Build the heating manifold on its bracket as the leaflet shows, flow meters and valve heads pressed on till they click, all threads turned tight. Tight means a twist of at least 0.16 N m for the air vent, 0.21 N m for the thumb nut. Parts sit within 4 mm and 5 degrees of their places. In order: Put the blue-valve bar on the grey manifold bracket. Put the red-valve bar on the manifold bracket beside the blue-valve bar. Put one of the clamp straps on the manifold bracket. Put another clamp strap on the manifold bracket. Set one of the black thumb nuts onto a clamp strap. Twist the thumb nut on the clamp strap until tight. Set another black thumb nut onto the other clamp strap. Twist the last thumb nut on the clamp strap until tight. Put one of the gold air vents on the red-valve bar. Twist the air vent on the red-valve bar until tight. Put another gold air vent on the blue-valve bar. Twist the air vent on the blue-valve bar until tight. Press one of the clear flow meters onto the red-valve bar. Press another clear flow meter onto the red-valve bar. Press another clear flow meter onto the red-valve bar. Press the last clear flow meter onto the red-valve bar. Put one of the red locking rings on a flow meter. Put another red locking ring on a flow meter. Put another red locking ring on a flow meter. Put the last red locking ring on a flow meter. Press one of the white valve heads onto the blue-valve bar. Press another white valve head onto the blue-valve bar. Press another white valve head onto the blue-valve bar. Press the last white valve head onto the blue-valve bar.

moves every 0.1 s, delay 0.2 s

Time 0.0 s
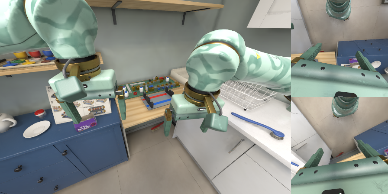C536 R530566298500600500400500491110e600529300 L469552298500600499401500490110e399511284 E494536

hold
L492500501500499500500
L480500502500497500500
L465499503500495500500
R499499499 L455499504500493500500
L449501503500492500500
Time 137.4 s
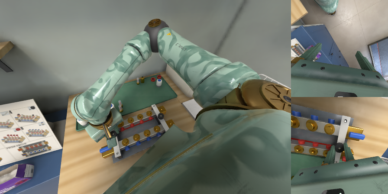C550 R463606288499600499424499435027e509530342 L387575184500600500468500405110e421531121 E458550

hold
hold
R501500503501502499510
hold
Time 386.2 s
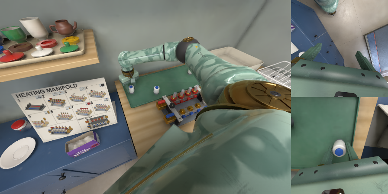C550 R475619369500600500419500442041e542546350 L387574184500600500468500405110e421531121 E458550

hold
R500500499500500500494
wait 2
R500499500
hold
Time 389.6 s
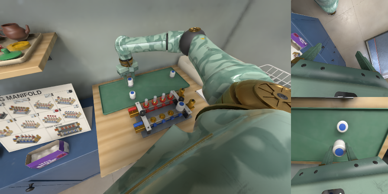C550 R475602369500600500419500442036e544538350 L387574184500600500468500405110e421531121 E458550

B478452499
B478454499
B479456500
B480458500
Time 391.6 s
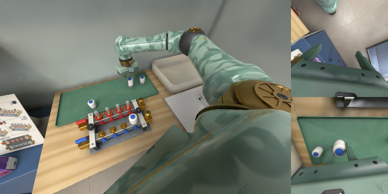C550 R474602369500600500419500442036e544538350 L387574184500600500468500405110e420531121 E458550

hold
R500486498
R498472494
R494466481500498500500
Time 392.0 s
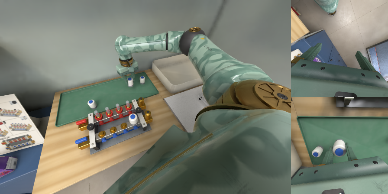C550 R475602369500600500419500442036e544538350 L387574184500600500468500405110e421531121 E458550

R489469466500496500500
R485479455500495500500
R484488450500495500500
R483493447499495500500
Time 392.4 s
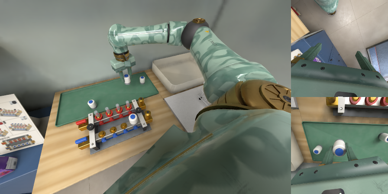C550 R471589359499600500421500439036e544531350 L387574184500600500468500405110e420531121 E458550

R483494447499495500500
R483494447500495500500
R483494447500495500500
R483494447500495500500
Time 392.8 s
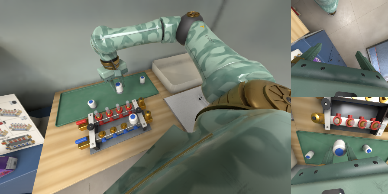C550 R464586337500600500425500433036e537527349 L387574184500600500468500405110e421531121 E458550

R483494448499495500500
R483494447499494500500
R483494447500494500500
R484499450500495500500
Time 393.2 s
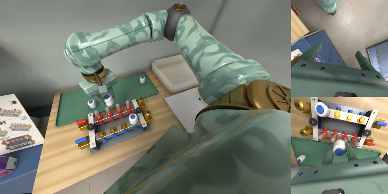C550 R457584315500600500431500428036e524522346 L387574184500600499468499405110e421531121 E458550

R485507454500496501500
R489519465499496501500
R493528477
R497531488e487525497
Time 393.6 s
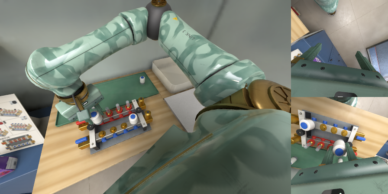C550 R450585295500600501436501423036e508519339 L387574184500600500468500405110e421531121 E458550

R499527495
R500515499
R501505500
hold
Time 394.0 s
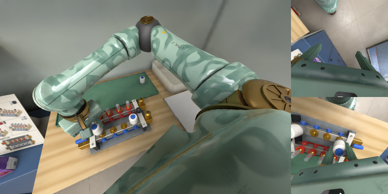C550 R448597290500600500437500422036e502527337 L387574184500600500468500405110e421531121 E458550

hold
R501502500
R503504499
R503505499
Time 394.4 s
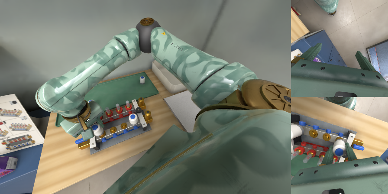C550 R449598290500600500437500422036e502529337 L387574184500600500468500405110e421531121 E458550

R502506499
R501509500
R500510500
hold
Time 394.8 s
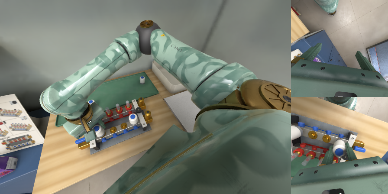C550 R449601290500600500437500422036e502530338 L387574184500600500468500405110e421531121 E458550

R500504499
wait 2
R500506500
R500509500
R500512500
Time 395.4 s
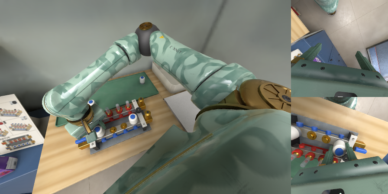C550 R449602290500600500437500422036e501531338 L387574184500600500468500405110e420531121 E458550

R501514500
hold
hold
R501504500
